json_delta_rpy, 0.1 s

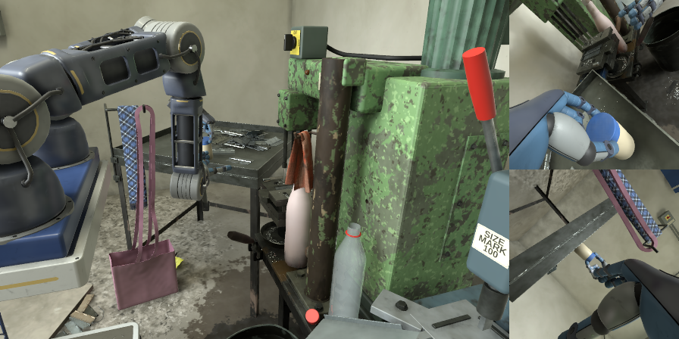R 594 298 711, 87 50 -3, -50 87 0, 81, tips 13 -11 103, 18 89 104, 4 90 105, -10 90 102. L 599 558 719, -5 -6 -100, -74 67 0, 24, tips 14 -14 104, 16 -64 105, 5 -38 53, -9 -36 46. Camera 411 -675 1066, 28 89 -35, 96 -29 1

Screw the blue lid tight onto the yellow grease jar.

{"right": {"position": {"x": -0.3, "y": 1.0, "z": 0.0}}, "left": {"position": {"x": 0.2, "y": -0.1, "z": 6.8}, "rotation": {"roll": 0.0, "pitch": 0.1, "yaw": 7.4}, "grip": 0.11}}
